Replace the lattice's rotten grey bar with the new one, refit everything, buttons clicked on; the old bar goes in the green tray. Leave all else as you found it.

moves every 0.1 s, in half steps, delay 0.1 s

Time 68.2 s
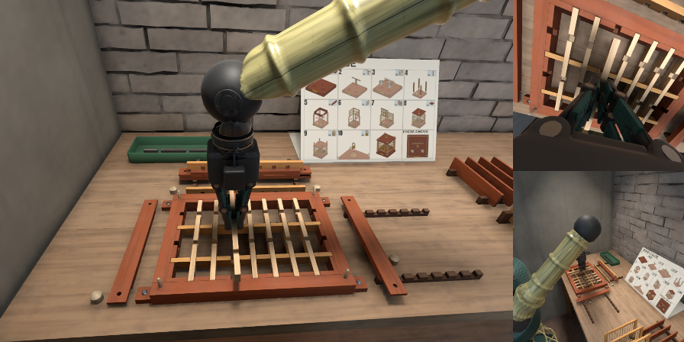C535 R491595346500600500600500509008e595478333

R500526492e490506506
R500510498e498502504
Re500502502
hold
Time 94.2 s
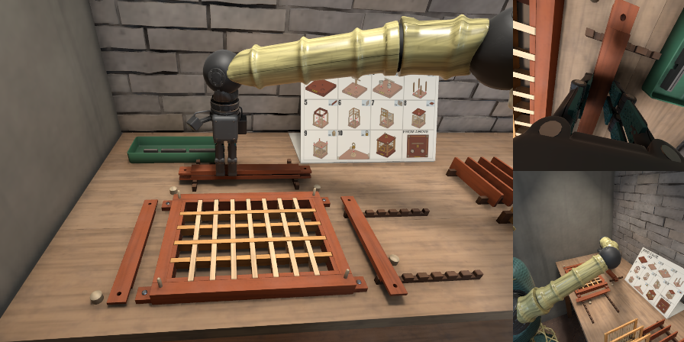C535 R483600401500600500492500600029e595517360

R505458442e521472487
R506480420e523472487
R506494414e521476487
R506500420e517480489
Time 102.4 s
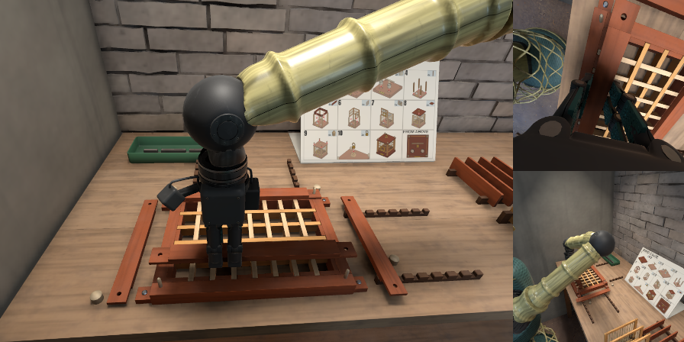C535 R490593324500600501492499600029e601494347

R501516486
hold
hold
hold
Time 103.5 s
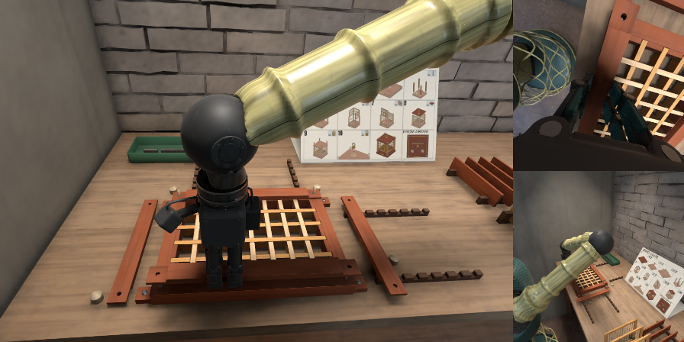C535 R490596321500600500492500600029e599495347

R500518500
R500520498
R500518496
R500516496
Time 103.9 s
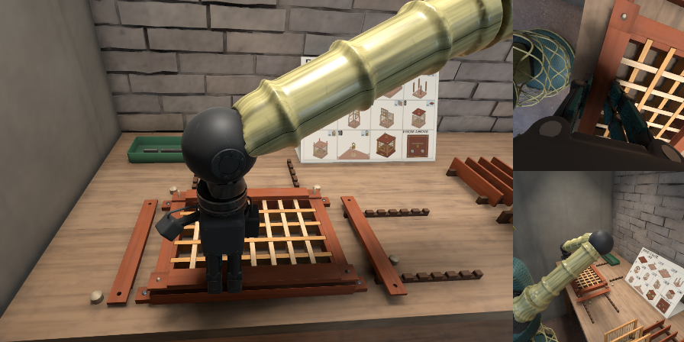C535 R490600321500600500492500600029e598496348

R500516498e492508506
R500510498500500498500e496508506
hold
hold
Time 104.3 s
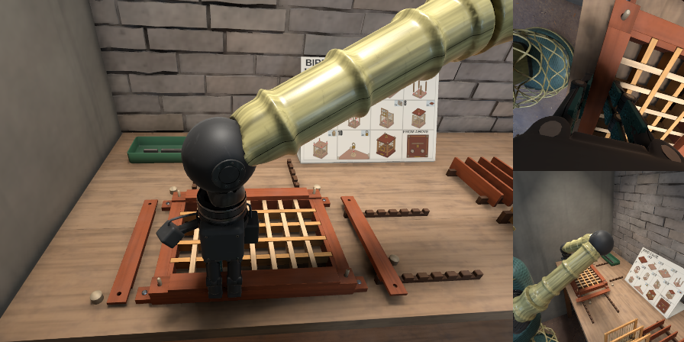C535 R490602321500600500492500600029e597497348

hold
R500502498500500500514
hold
hold
hold
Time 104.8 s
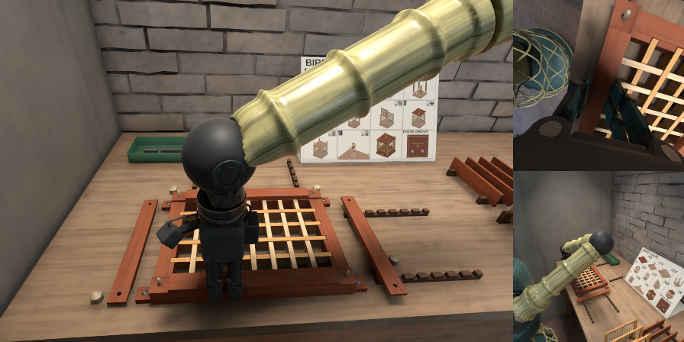C535 R490602320500600501492499600044e597497348

hold
hold
R500484500
R498468500500502500500
R490464506500510500500
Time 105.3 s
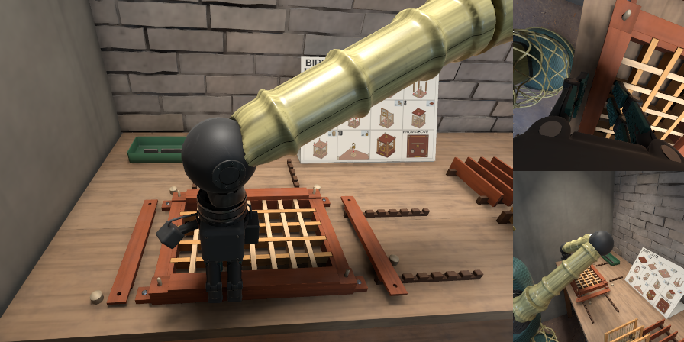C535 R490601320500600501492500600044e597496348

R477470513500520500500e490488492
R459484526500538500500e468488493
R442496537500556500500e446484488
R430500545500570500500e433482483
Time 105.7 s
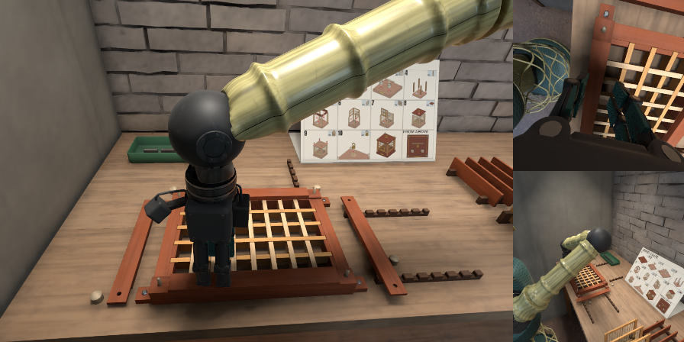C535 R485595324500600500508500600044e595493346

R424500549500576500500e427482479
R422498551500576500500e425484477
R422498553502578500500e423486475
R422498553502578502500e423490475
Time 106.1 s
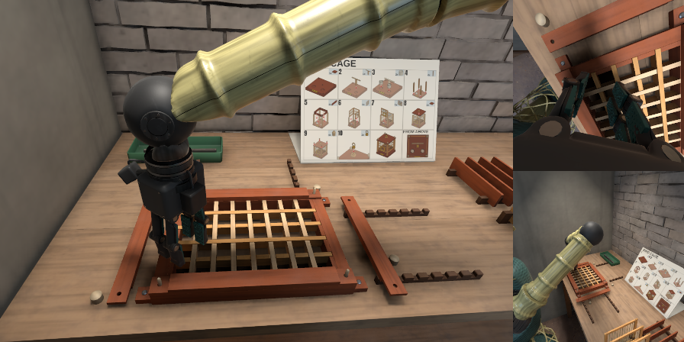C535 R467595335501600499565500576044e574489340

R424500549502576502500e423494475
R434502543502576502500e427494471
R444506536502572502500e435494471
R455518530502552502500e445506484
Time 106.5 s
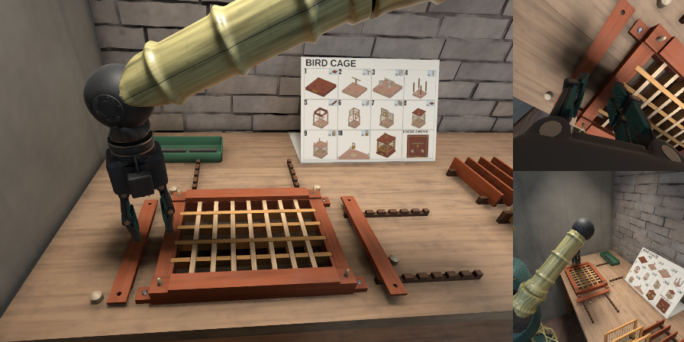C535 R453595345501600500594499534044e562488336

R463532524500528502500
R475544517500512500500
R488544507
R496528500
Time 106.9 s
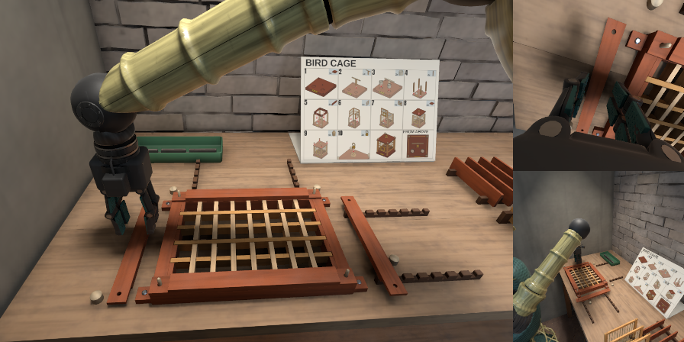C535 R444602350501600499600499508044e552491335

hold
hold
hold
R500500500
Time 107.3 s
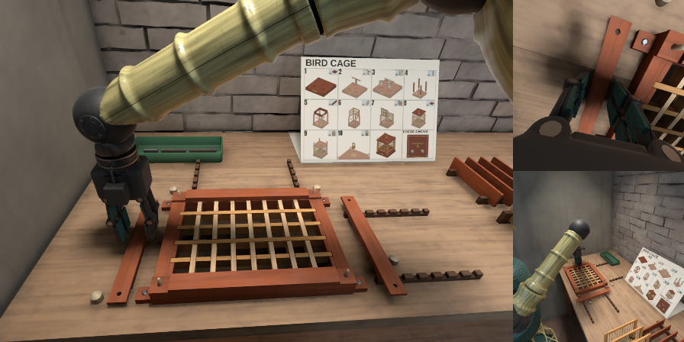C535 R444605350501600500600499508044e550493335

hold
hold
R500504500
R500510500
R500516500
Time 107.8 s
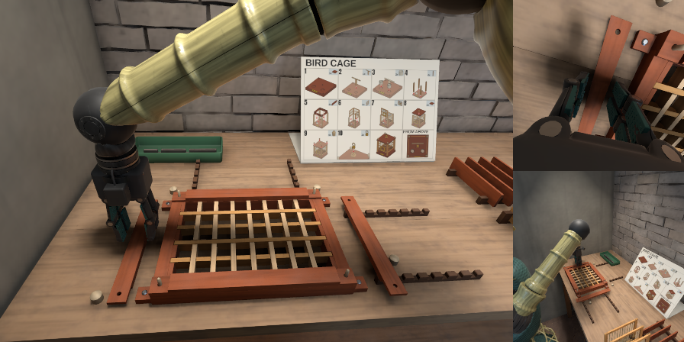C535 R444606350501600500600500508044e550493335

R500520500e498510508
R500514500e500508508
Re502502502
R500500498
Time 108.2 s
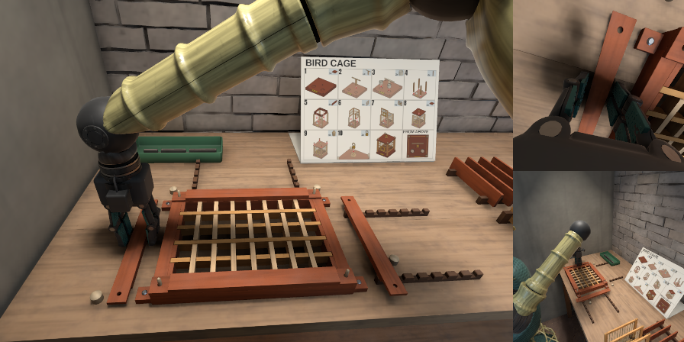C535 R444609350500600500600500508044e549494336

R500500498500500500460
R500500500500500500460
R502500500500500500460
R500500500500500500470
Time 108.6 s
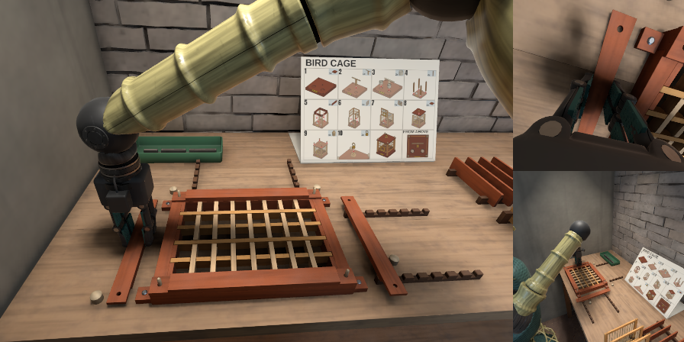C535 R444609350500600500600500508029e549494336

hold
hold
hold
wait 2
R500482500
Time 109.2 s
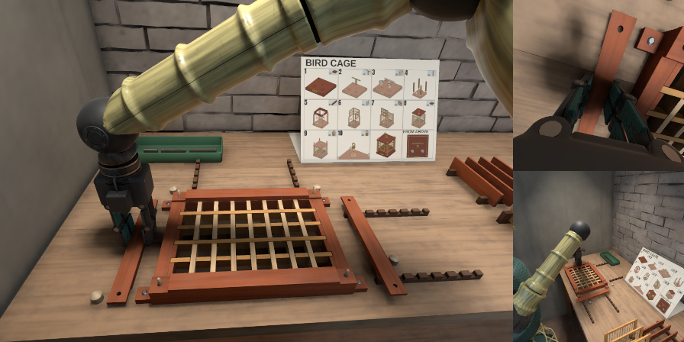C535 R444609350500600500600500508029e549495336

R504462500
R518438501e534470492
R538428502e554462492
R562446503500500500500e568464497
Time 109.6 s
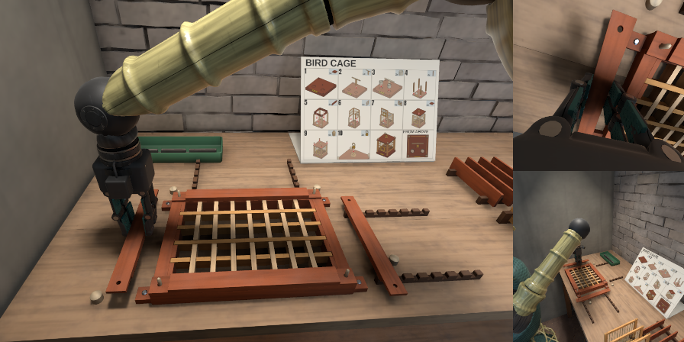C535 R448598350500600500600500508029e556488334

R576476503e572472501
R562506505
R536518504
R514516501
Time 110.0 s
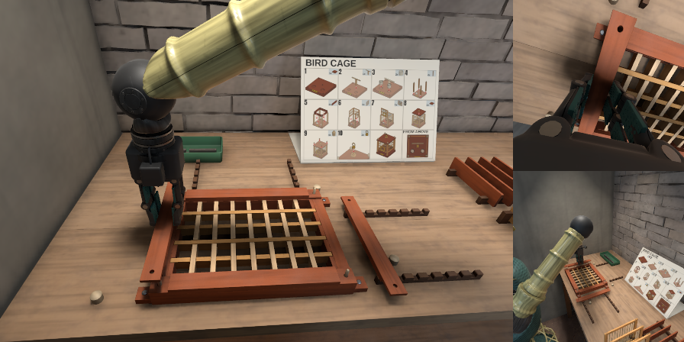C535 R460596351500600500600500508029e567484335

R504506500
hold
hold
hold
hold
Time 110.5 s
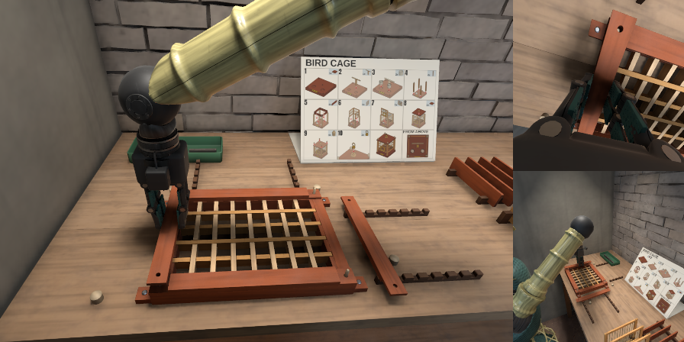C535 R461597351500600500600500508029e567485335

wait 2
R498502500
R498504500
R500508500
R500510500
R498510500
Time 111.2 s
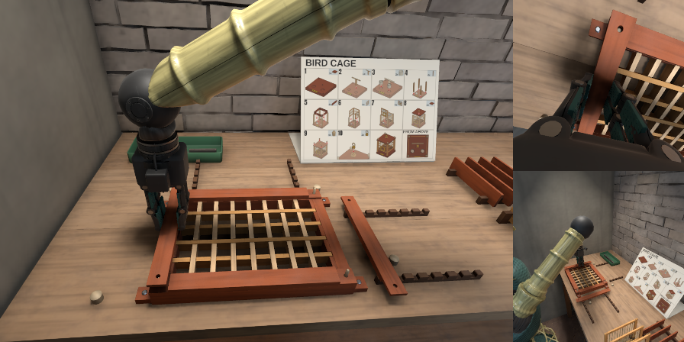C535 R461599351500600500600500508029e567485335

R498510500
R498512498
R498516498
R498512500
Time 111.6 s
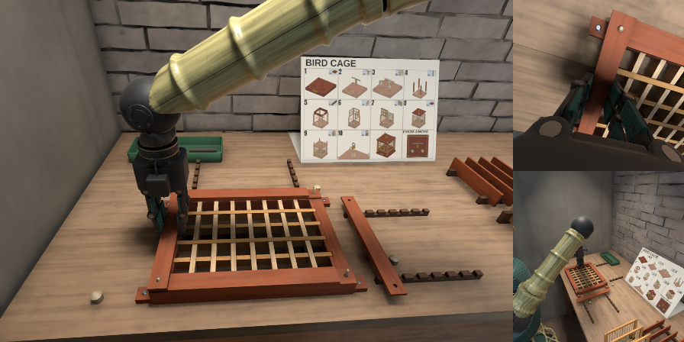C535 R461601351500600500600500508029e566486335

hold
R498502500
hold
R498502500500500500515
hold
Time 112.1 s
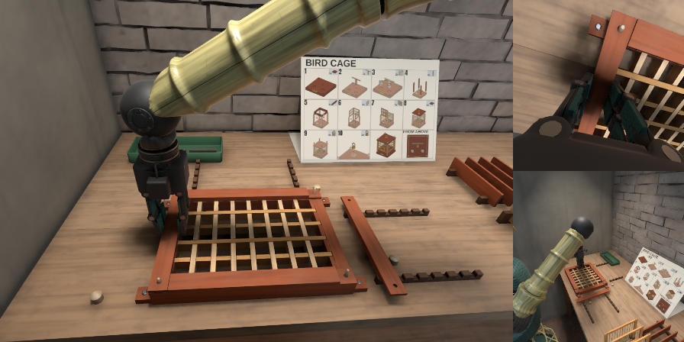C535 R461602351501600500600499508032e565486336

hold
hold
hold
hold
R500484500e510498502
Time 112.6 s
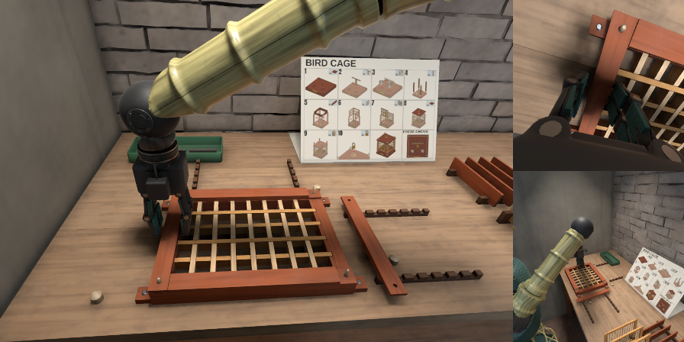C535 R461603351501600500600499508045e565486336

R498466498500500500488
R493464486
R479472469
R464484448
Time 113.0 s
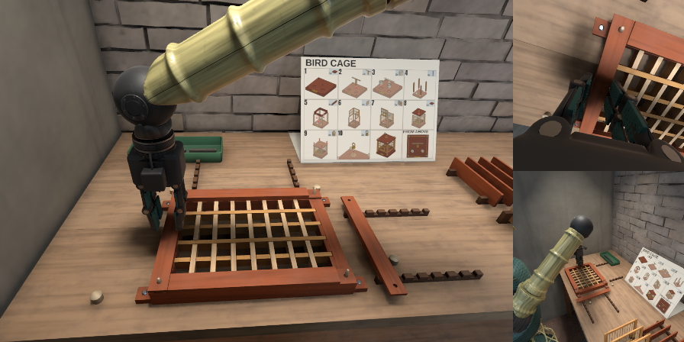C535 R459596348500600500600500508033e565484333

R453494432e459492476
R447500420e451494474
R446500418e447492470
R445500420e445492468
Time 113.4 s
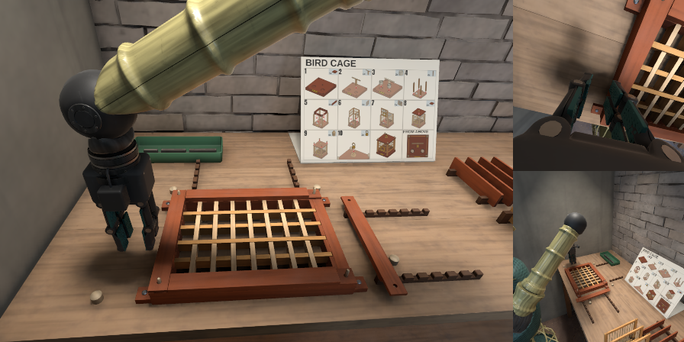C535 R448595332501600500600499508033e554482327

R449504424e447496468
R459518436e453504476
R470532455
R483540475
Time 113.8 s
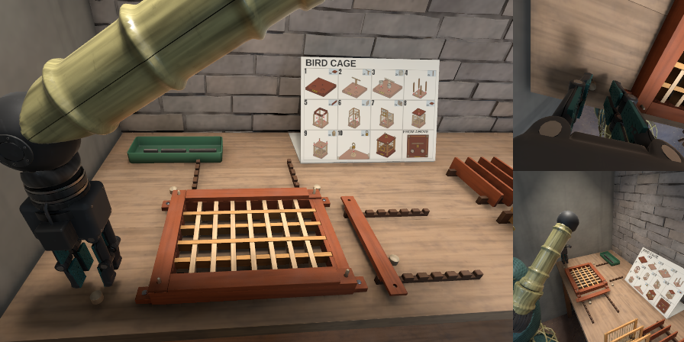C535 R439598319501600500600499508033e546481322

R492538490
R500524496
hold
hold
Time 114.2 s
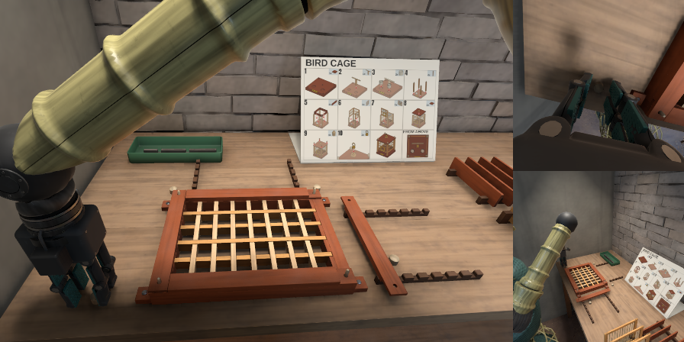C535 R438604316501600500600499508033e540484321

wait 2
R500502500
R500508500
R500520500
R500528500e492514508
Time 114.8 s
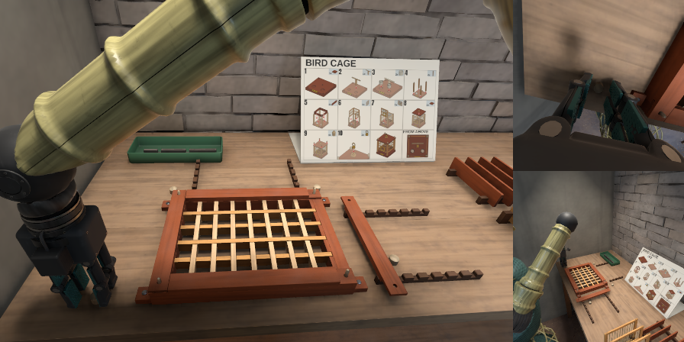C535 R438606316501600500600499508033e540484321

R500520500
hold
hold
R500498500500500500468
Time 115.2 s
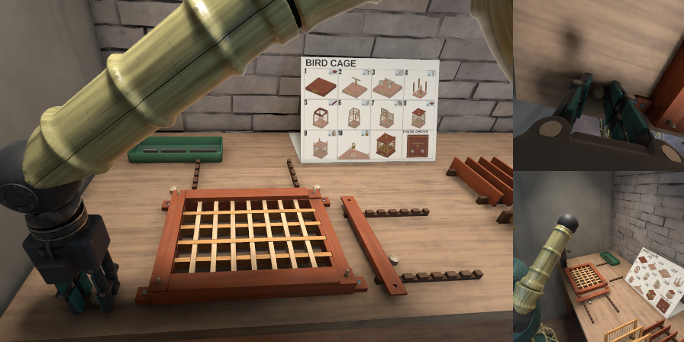C535 R438609316501600500600499508033e539486322

hold
hold
hold
hold
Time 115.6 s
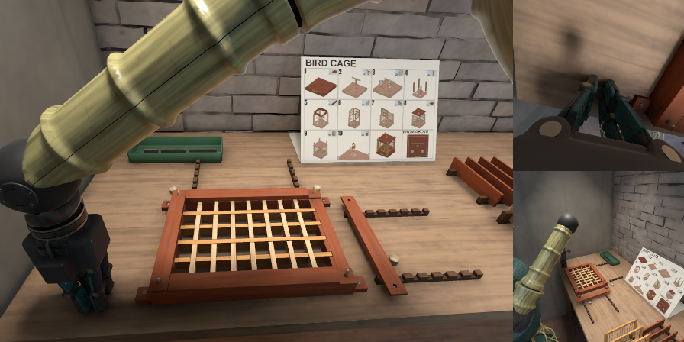C535 R438609316501600500600499508013e539486322

hold
R500494500
R502484500
R508456500
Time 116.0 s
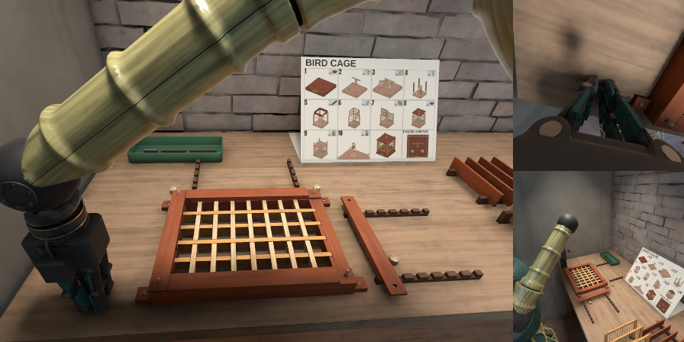C535 R438607317501600500600499508013e540485322

R522430501e544466496
R552428502e570460501
R580448506500500500500e586458502
R594474506e588466506
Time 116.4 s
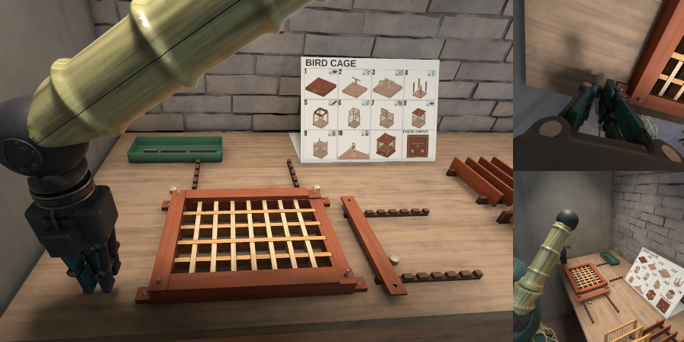C535 R446595317500600500600500508013e548479321

R592492506e580474508
R568512505
R540522504
R518518503
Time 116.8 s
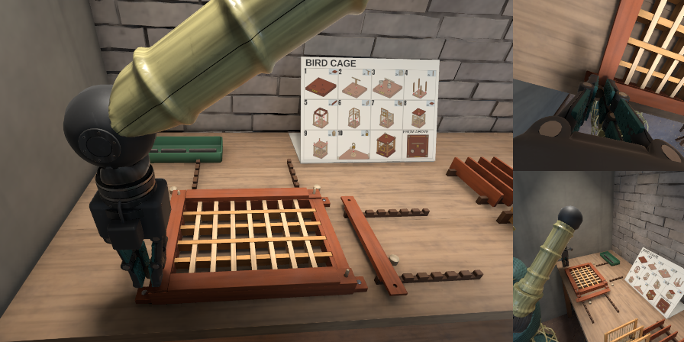C535 R463594318500600500600500508013e565473322

hold
hold
hold
hold
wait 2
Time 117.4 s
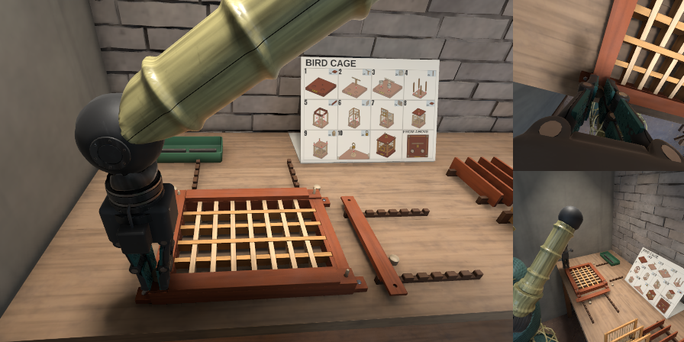C535 R464596319500600500600500508013e565473322

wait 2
R498502498
R498510498
R500518500
R502522500
R500522500
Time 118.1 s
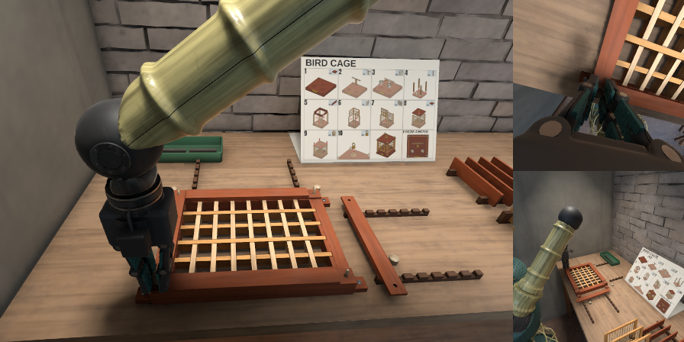C535 R464598318500600500600500508013e564474323

R500514500
hold
hold
R500506500
R500502500e504504506
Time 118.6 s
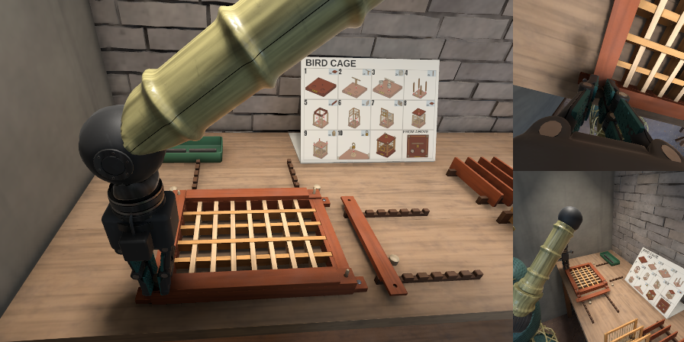C535 R464599319500600500600500508013e564474322

R500498500
R500496500
hold
hold
R500494500500500500519
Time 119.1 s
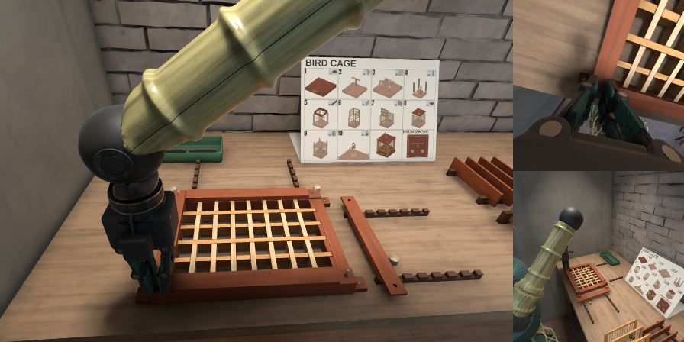C535 R464599319500600500600500508013e564474323

hold
hold
hold
hold
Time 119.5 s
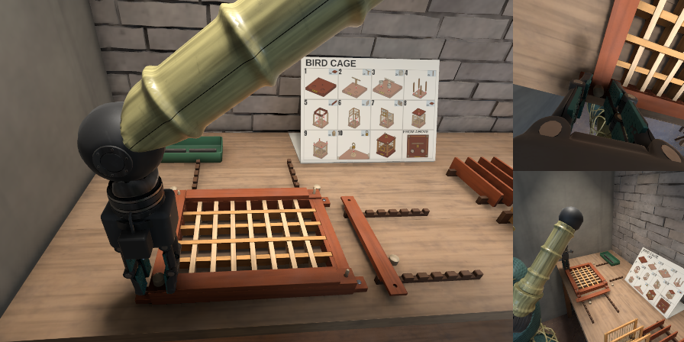C535 R464598319500600500600500508032e564474323

hold
R498484508
R495470524
R492476550
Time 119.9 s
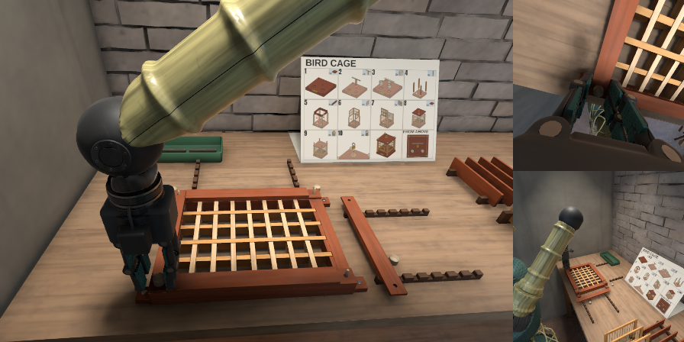C535 R463596320500600500600500508032e565474323

R489492572e509524530
R484502587e504534540
R484502593e500536538
R484500595e499536534
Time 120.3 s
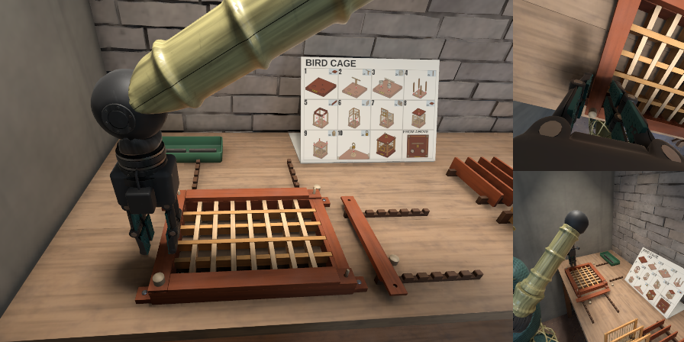C535 R460594339500600499600500508032e567480331

R484500597e497536532
R484500597e493536530
R484500595e489536528
R484500597e487538527
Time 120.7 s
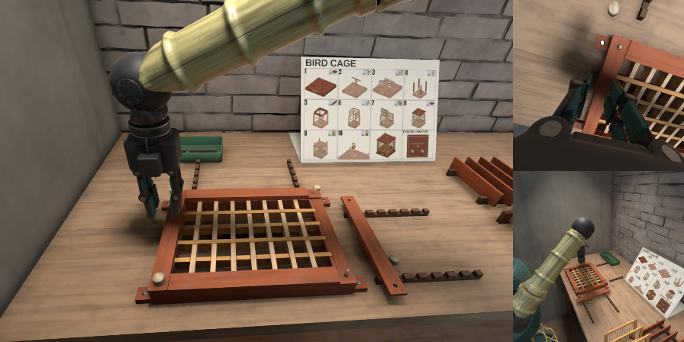C535 R457594360501600499600500508032e565489338

R484500597e485540527
R482500593e481540525
R482504587e479540521
R487518567
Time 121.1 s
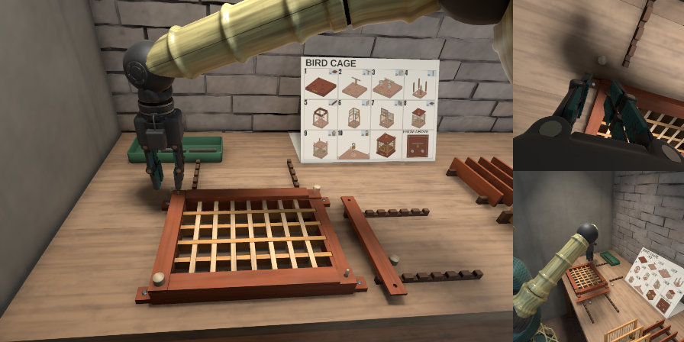C535 R454594379501600499600500508032e562496343

R492536546
R495546522
R498546506
R498530498
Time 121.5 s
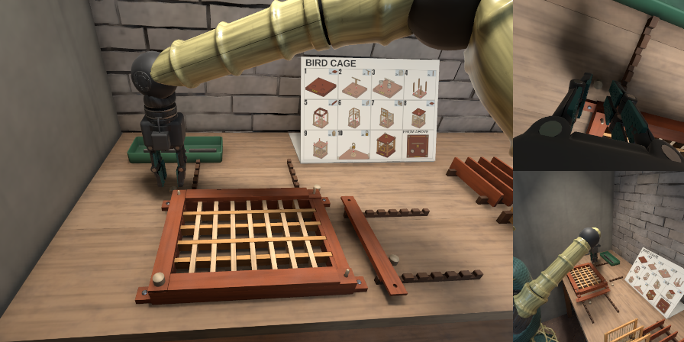C535 R452603387501600499600500508032e558504347

R500510498
hold
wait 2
R500502500
R500508500e504510508
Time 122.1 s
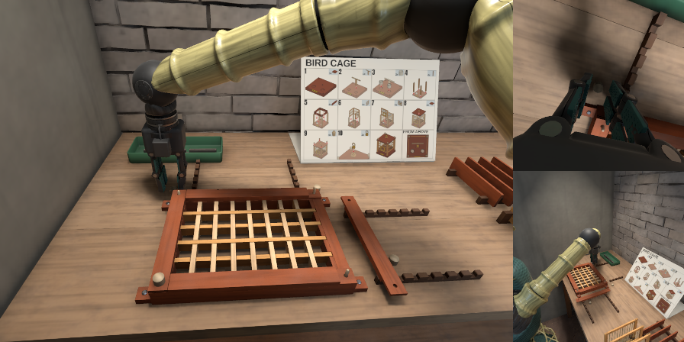C535 R452604387500600500600500508032e557504347

R500520500e502516510
R500528502e498516508
R498518500e496508504
Re498502500
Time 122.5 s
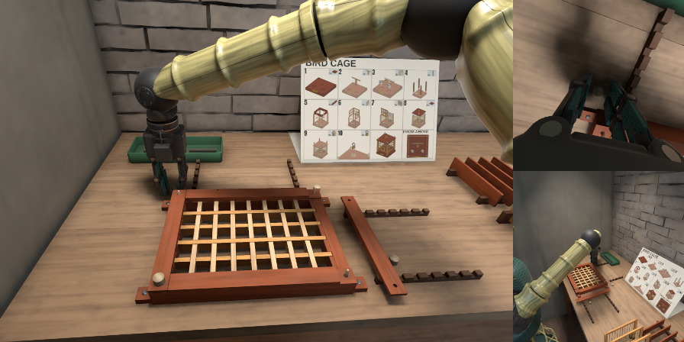C535 R452608387500600500600500508032e558507348

R500500500
R502500500500500500468
R500500500
hold
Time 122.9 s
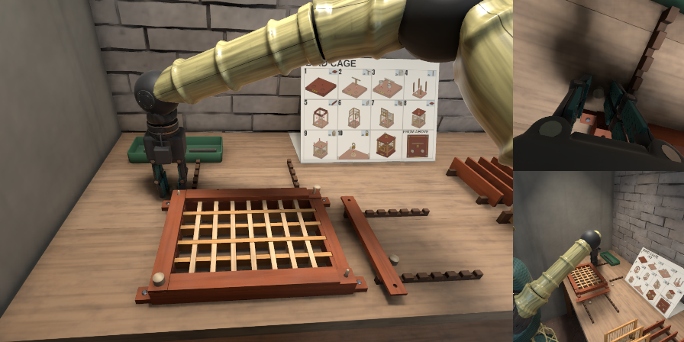C535 R452609387500600500600500508026e557507348

hold
hold
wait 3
R500494500
R500484498
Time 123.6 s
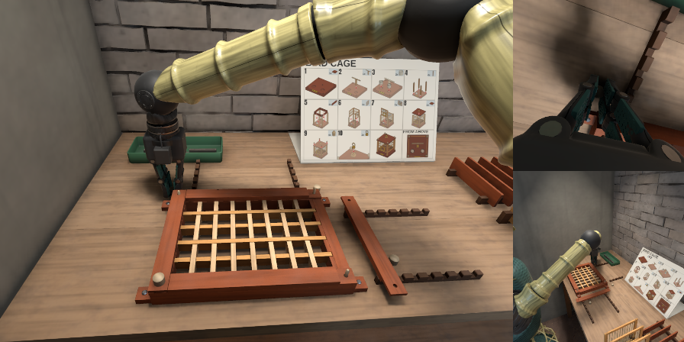C535 R452609387500600500600500508013e557507348

R504452492
R511424482
R524426457e539446480
R535454435
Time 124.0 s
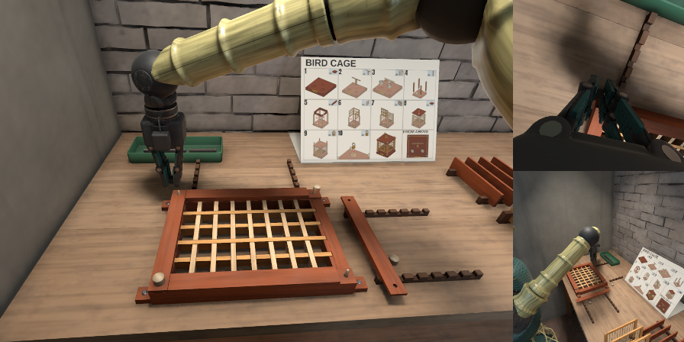C535 R455596383500600500600500508013e562498344

R532488445
R520512465
R509516484
R502508494498500500500
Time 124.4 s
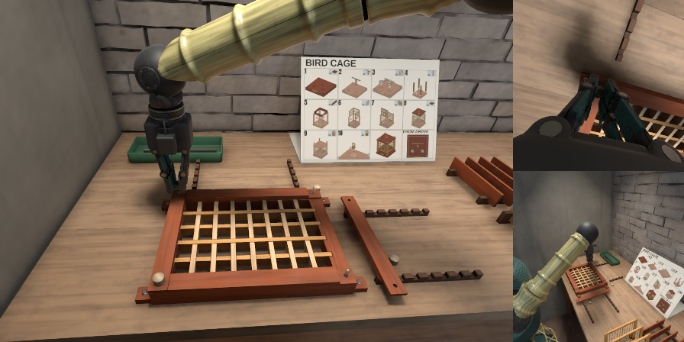C535 R459596374500600500600500508013e567493342

hold
hold
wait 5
R498504500
R498512500
